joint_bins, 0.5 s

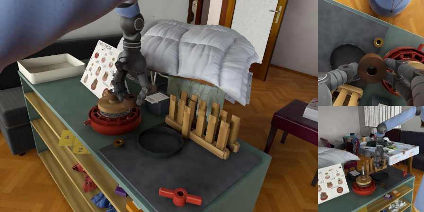R joints 121 17 -113 113 -66 22 74, 658 30 213, 0 0 -100, -34 94 0, 48, tips 0 -35 176, 15 35 178, -15 35 178. Torso joints 603. Base. Camera 229 -636 600, 57 68 -47, 78 -62 6

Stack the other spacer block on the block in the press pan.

138 96 141 92 121 154 124 54 128 128 128 128 129 127 128 128 128 128 128 128 128
